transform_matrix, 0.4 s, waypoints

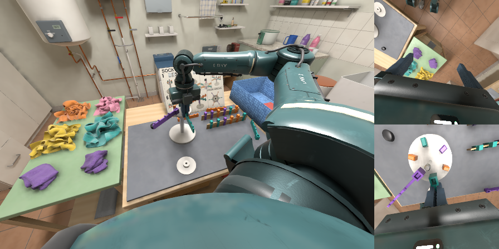R 407 -328 202, -1 0 -100, -40 -92 0, 4. L 387 228 506, 0 0 -100, 0 100 0, 110. Base. Head -42 44. Camera 90 -55 543, 54 -48 -69, -67 -74 0
right matrix: 0.916 -0.401 -0.011 0.407 -0.401 -0.916 0.000 -0.328 -0.010 0.004 -1.000 0.202; gripper: 0.004
left matrix: -1.000 -0.001 0.000 0.387 -0.001 1.000 0.000 0.228 0.000 0.000 -1.000 0.506; gripper: 0.110
base: 0.000 0.000 0.000
head: -0.732 0.768

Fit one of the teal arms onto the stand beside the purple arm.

right matrix: 0.916 -0.401 -0.011 0.407 -0.401 -0.916 0.001 -0.328 -0.010 0.004 -1.000 0.196; gripper: 0.015
head: -0.729 0.767
